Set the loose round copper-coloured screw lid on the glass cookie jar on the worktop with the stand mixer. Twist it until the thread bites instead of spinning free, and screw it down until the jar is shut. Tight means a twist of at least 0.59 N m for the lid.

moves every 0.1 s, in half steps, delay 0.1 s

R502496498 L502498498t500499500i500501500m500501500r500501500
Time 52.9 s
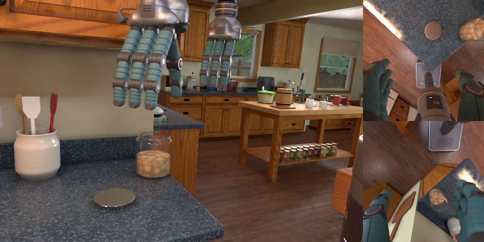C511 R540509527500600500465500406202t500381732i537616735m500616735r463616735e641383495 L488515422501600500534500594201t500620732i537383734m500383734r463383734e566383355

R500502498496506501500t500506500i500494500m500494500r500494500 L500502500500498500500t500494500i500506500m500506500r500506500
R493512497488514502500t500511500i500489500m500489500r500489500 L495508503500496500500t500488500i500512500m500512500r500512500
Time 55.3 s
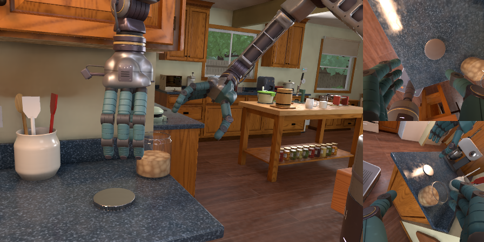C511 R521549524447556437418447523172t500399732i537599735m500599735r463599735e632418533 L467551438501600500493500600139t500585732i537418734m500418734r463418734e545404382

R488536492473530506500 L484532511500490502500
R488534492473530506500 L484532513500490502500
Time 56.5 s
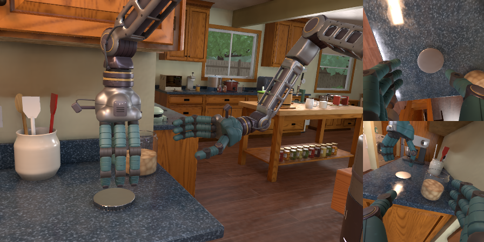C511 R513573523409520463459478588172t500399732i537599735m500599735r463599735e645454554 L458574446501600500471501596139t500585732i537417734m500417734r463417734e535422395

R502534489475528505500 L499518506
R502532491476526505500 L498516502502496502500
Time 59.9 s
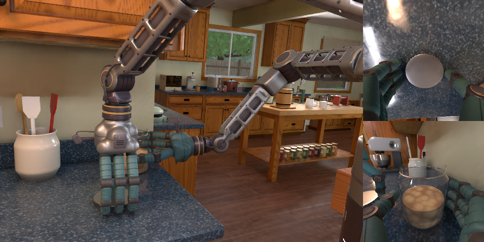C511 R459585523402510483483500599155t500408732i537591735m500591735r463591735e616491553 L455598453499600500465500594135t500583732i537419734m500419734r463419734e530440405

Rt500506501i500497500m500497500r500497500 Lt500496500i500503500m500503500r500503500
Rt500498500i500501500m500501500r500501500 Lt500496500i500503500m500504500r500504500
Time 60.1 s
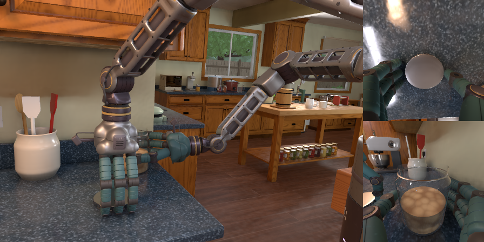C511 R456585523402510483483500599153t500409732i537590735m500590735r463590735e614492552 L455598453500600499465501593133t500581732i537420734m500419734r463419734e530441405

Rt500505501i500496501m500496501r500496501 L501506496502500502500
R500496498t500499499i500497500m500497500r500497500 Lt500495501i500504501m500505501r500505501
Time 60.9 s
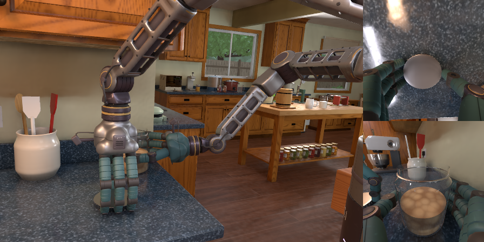C511 R456585523402510484484500599142t500413732i537583735m500583735r463583735e614492552 L455598453500600499465501593120t500572732i537430735m500423735r463427734e530441405

R502496498t500504500i500495500m500495500r500495500 Lt500485498i500507499m500518499r500508500
Rt500504500i500495500m500495500r500495500 Lt500484498m500519499r500508500
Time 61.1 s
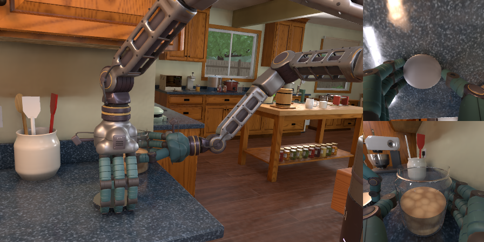C511 R456585523402510484484500599137t500414732i537580734m500580734r463580734e614492552 L455598453500600499465501593119t500571732i537431735m500423735r463430734e530441405

Rt500504500i500495500m500495500r500495500
Rt500501500i500499500m500499500r500499500 Li500505500
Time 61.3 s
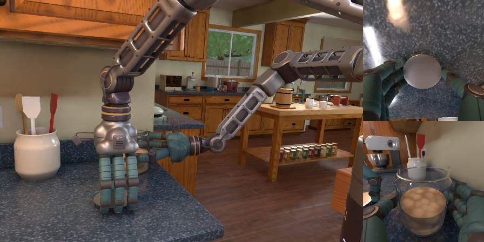C511 R456585523402510484484500599133t500416732i537577734m500577734r463577734e614492552 L455598453500600499465501594119t500571732i537433734m500424735r463431734e530441405

Rt500506500i500497500m500497500r500497500
Rt500513500i500494500m500494500r500494500
Rt500518500i500491500m500491500r500491500
hold
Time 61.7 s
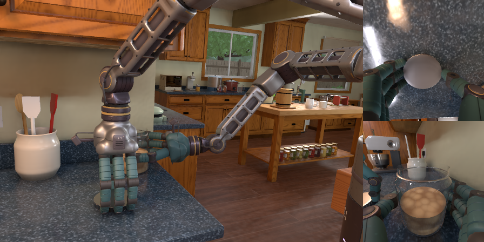C511 R456585523402510484484500599131t500417732i537576734m500576734r463576734e614491552 L455598453501600499465501594119t500571732i537433734m500424735r463431734e530441405

Rt500518500i500489500m500489500r500488500
Rt500518500
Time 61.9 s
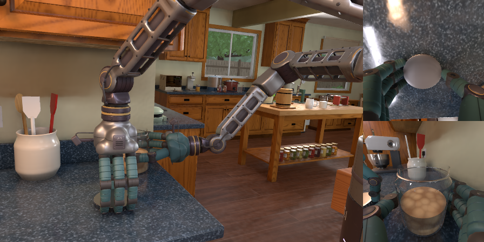C511 R456585523402510484484500599129t500418732i537576734m500576734r463576734e614492552 L455598453501600499465501594119t500571732i537433734m500424735r463431734e530441405

Ri500489500m500489500
Rr500489500
R505496493 L502498498
R517496474500496500500 L502478498e496490491
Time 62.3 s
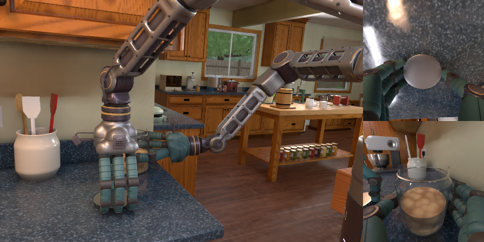C511 R456585523402510484484500599129t500418732i537575734m500576734r463576734e614492552 L455598453501600499465501594119t500571732i537433734m500424735r463431734e530441405

R532496449500494500500 L502452498e501476485
R547498427500492500500 L505428493
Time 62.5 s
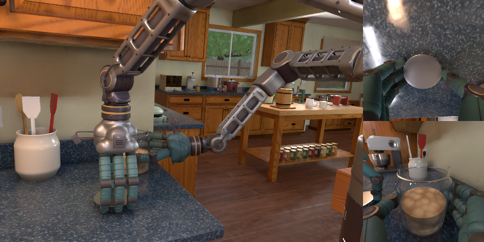C511 R457585521402510483482500598129t500418732i537576734m500576734r463576734e615491552 L455596453500600499465501594119t500571732i537433734m500424735r463432734e530440404

R552498416500490500500 L510420488
R554498414500488500500 L509410486
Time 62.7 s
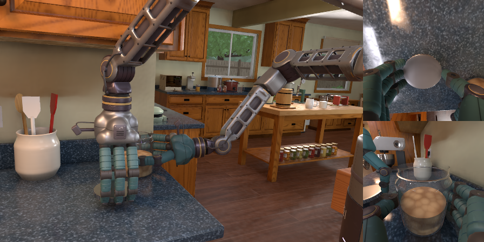C511 R462585513403511480480499598129t500418732i537576734m500576734r463576734e616490552 L456589452499600500465500594119t500571732i537433734m500424735r463432734e531435402

R552498412500486500500e511506504 L509402486
R552498412498486500500 L513396491
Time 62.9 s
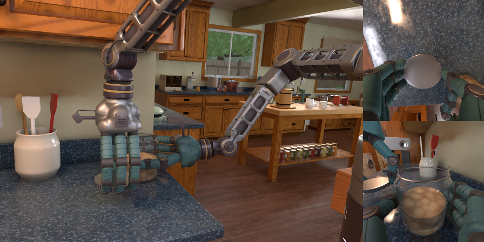C511 R468585505403511477477499597129t500418732i537576734m500576734r463576734e617489553 L456579451499600501464499593119t500571732i537433734m500424735r463432734e534428400

R554500414498486502500 L515394495
R554500414500486500500 L519402502
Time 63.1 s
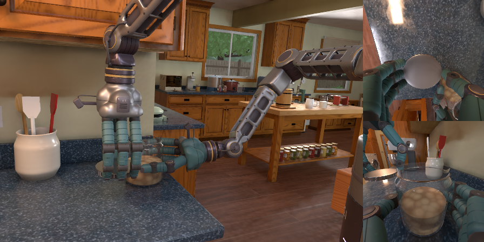C511 R473585496404511473473500596129t500418732i537576734m500576734r463576734e619489554 L458568451499600501465499593119t500571732i537433734m500424735r463432734e537421397

R554500414500488500500 L519414502
R552500414500488500500 L517438505
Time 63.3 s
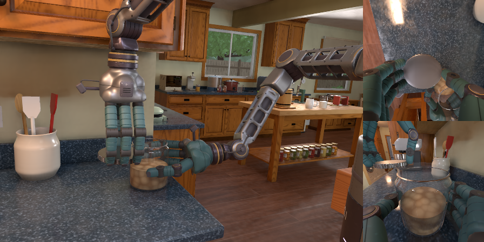C511 R478585488405511470469499595129t500418732i537576734m500576734r463576734e620489554 L460559451499600501464499593119t500571732i537433734m500424735r463432734e541416395

R552500414498486500500 L515460503
R551500418498486500500e500512500 L513480502
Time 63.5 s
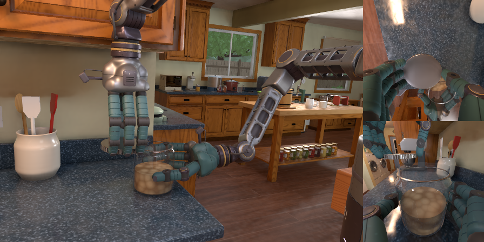C511 R484585480406511467467499594129t500418732i537576734m500576734r463576734e620489554 L461553452499600501464499593119t500571732i537433734m500424735r463432734e544412394

R548500423500488500500e502518500 L506488501
R538500437500490500500 L504492499
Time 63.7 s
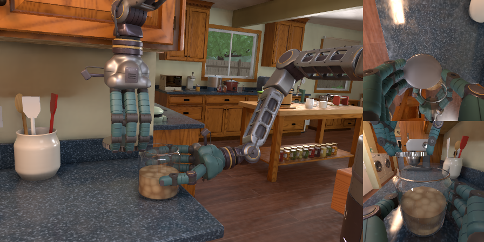C511 R488585472408510463463500593129t500418732i537576734m500576734r463576734e621490554 L462552452499600500464499593119t500571732i537433734m500424735r463432734e545411394

R529500453500492500500
R516500470
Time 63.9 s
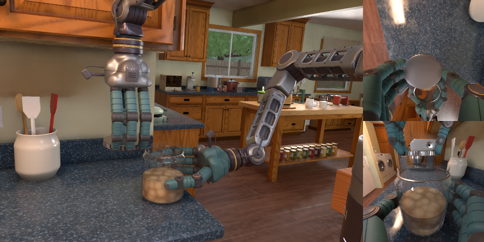C511 R492585467408511461461499592129t500418732i537576734m500576734r463576734e621491554 L462551452499600500465500593119t500571732i537433734m500424735r463432734e545411395

hold
R504500491
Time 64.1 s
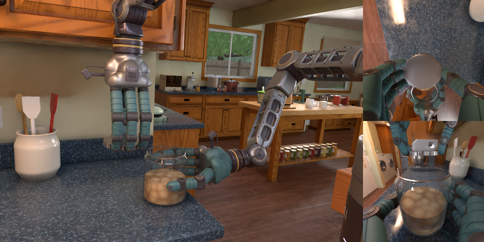C511 R493585465409510460460500592129t500418732i537576734m500576734r463576734e621491554 L462551452500600500465500594119t500571732i537433734m500424735r463432734e545411395

hold
L506498499
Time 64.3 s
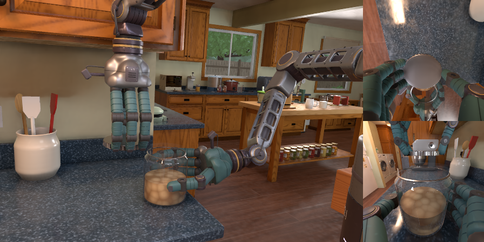C511 R493585464409510460459500591129t500418732i537576734m500576734r463576734e621491554 L462551452500600500465500594119t500571732i537433734m500424735r463432734e545411395

L533498510502500500500
L564498522504500501500e520478500
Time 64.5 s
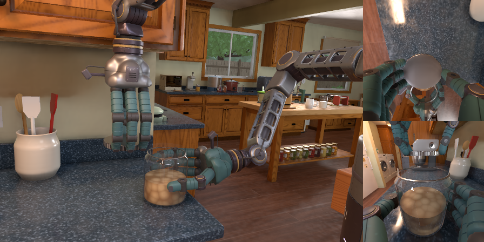C511 R493585464409510459459500591129t500418732i537576734m500576734r463576734e621491554 L463551453500600500465500593119t500571732i537433734m500424735r463432734e545411395

L592498532e537466503
R504500497 L603498536505500503500
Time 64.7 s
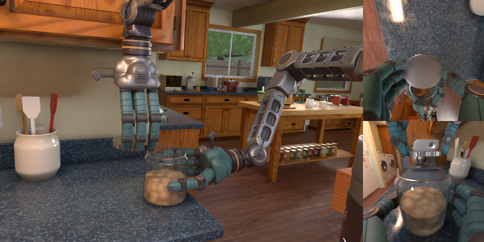C511 R493585464409510459459500591129t500418732i537576734m500576734r463576734e621491554 L471552456499600502464498593119t500571732i537433734m500424735r463432734e547408394

L601498537504500501500
L588498531504500499500
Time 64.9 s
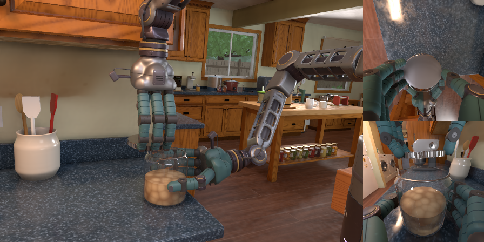C511 R493585464409510459459500591129t500418732i537576734m500576734r463576734e621491554 L482552460498600504464496593119t500571732i537433734m500424735r463432734e553403394

L561504520
L536512509502500498500
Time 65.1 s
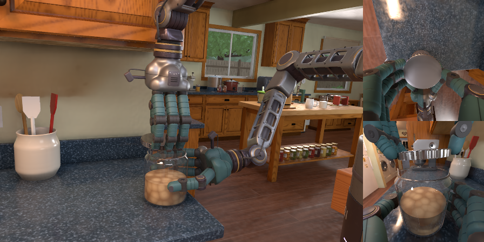C511 R493585464409510459459500591129t500418732i537576734m500576734r463576734e621491554 L490552464497600505464494593119t500571732i537433734m500424735r463432734e558400395

L515514501
L504510499
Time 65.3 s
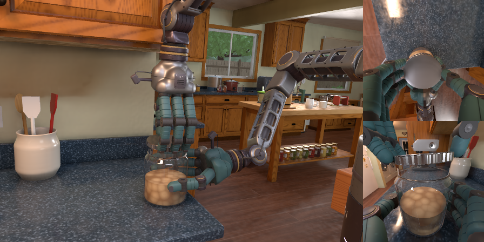C511 R493585464409510459459500591129t500418732i537576734m500576734r463576734e621491554 L493554465497600505464494593119t500571732i537433734m500424735r463432734e560399396

L500506498
L502504498
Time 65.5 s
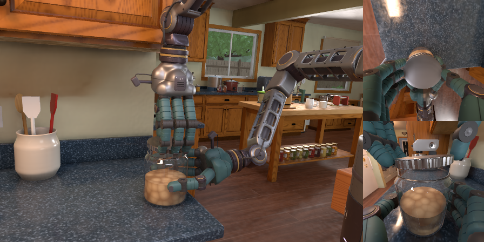C511 R493585464409510459459500591129t500418732i537576734m500576734r463576734e621491554 L493555465498600505464494593119t500571732i537433734m500424735r463432734e559399397

L500500500
L498498502
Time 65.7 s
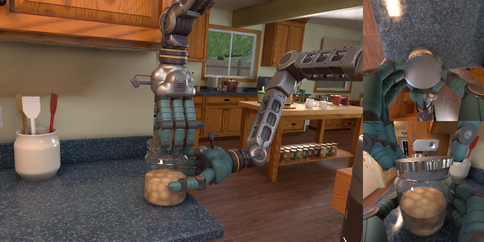C511 R493585464409510459459500591129t500418732i537576734m500576734r463576734e621491554 L493556465498600505464494593119t500571732i537433734m500424734r463432734e559400397

L499498504
L499498506500500500500
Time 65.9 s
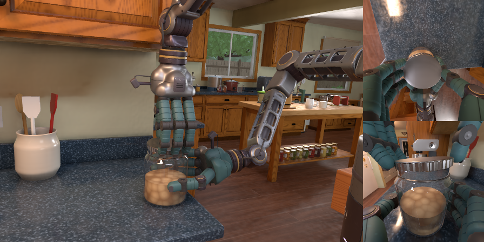C511 R493585464409510459459500591129t500418732i537576734m500576734r463576734e621491554 L493556465498600505464495593119t500571732i537433734m500424734r463432734e559400397

L497500507498500500500
L499502506498500498500
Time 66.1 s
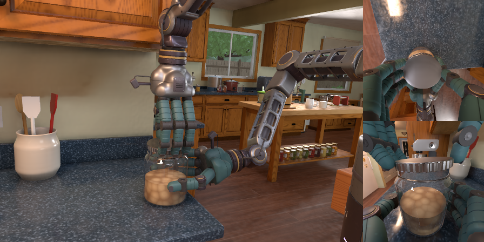C511 R493585464409510459459500591129t500418732i537576734m500576734r463576734e621491554 L493556465499600504464496593119t500571731i537433734m500424734r463432735e558401398

L499504504498500498500
L498506502498500498500
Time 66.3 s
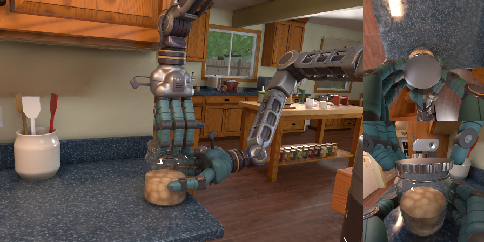C511 R493585464409510459459500591129t500418732i537576734m500576734r463576734e621491554 L493557466500600502464498593119t500571731i537433734m500424734r463432735e558402400

L500508502498500500500
L502508500
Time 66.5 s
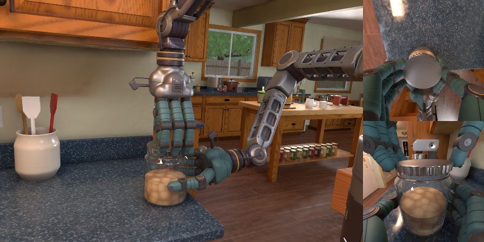C511 R493585464409510459459500591129t500418732i537576734m500576734r463576734e621491554 L493558466501600500464500593118t500571731i537433734m500424734r463432735e557403401

L500504502500500502500
hold
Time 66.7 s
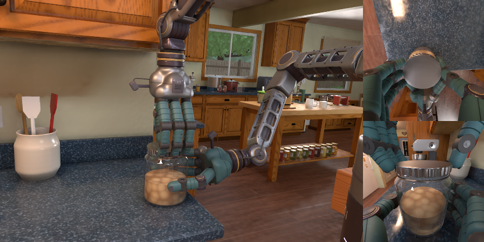C511 R493585464409510459459500591129t500418732i537576734m500576734r463576734e621491554 L493558465500600500464500593118t500570731i537432735m500423734r463431734e558404402

L500504502
hold
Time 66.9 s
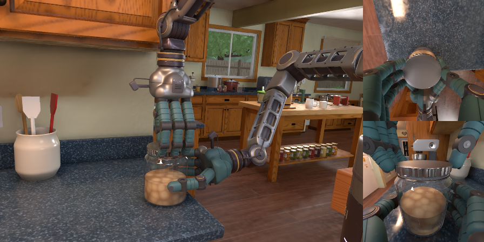C511 R493585464409510459459500591129t500418732i537576734m500576734r463576734e621491554 L493558465500600499464501593118t500570731i537432735m500423734r463431734e558404402

Rt500520500i500488500m500488500r500488500 L500504502502504502500t500483499i500507499m500521499r500508499
Rt500522500i500487500m500487500r500487500 L500504502502528502500t500482499i500508499m500522499r500509499
L502504502502556500500t500481499i500508500
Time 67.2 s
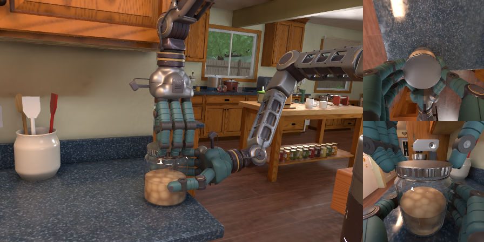C511 R493585464409510459459500591129t500418732i537576734m500576734r463576734e621491554 L493558465500600500465500594118t500570731i537432734m500423734r463431734e558404402

L502504502500584500500r500509500
L502504502500602502500e461514467
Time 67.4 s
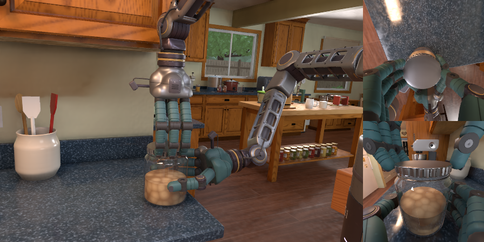C511 R493585464409510460459500591129t500418732i537575734m500576734r463576734e621491554 L493558466500600500483500599118t500570731i537433734m500423734r463431734e556404400

L504504501502612502500
L504504499502612500500
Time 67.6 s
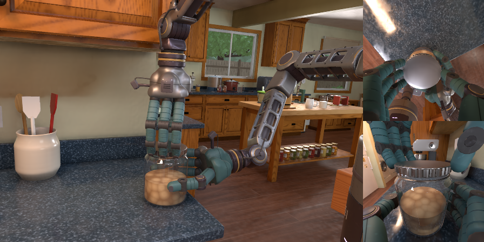C511 R493585464409510460459500591129t500418732i537575734m500575734r463576734e621491554 L493558466500600499519501598118t500570731i537432735m500423734r463431734e553405397

L502504500500612498500
L502504500500612500500
